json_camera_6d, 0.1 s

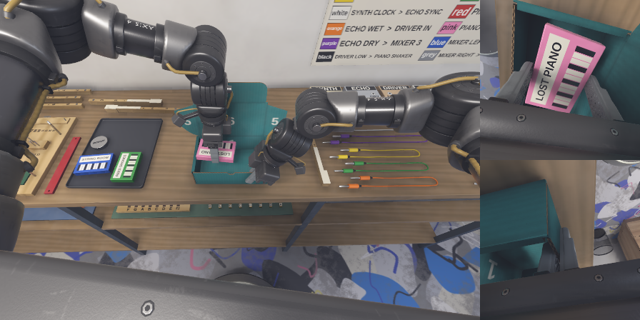R 30 55 649, -42 51 75, 0 83 -56, 3. L -70 -35 638, -2 58 81, 0 -81 58, 71. Base. Head 7 55. Camera 600, 0 -57 -82
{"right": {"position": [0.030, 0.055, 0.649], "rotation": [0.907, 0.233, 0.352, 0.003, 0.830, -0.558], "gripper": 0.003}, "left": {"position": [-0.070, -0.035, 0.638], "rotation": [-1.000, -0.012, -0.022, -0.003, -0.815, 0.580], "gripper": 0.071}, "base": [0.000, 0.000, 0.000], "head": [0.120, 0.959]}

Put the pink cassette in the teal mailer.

{"right": {"position": [0.030, 0.055, 0.651], "rotation": [0.906, 0.233, 0.354, 0.004, 0.831, -0.556], "gripper": 0.000}, "left": {"position": [-0.051, -0.014, 0.668], "rotation": [-1.000, -0.009, -0.018, -0.003, -0.817, 0.577], "gripper": 0.064}, "base": [0.000, 0.000, 0.000], "head": [0.119, 0.959]}
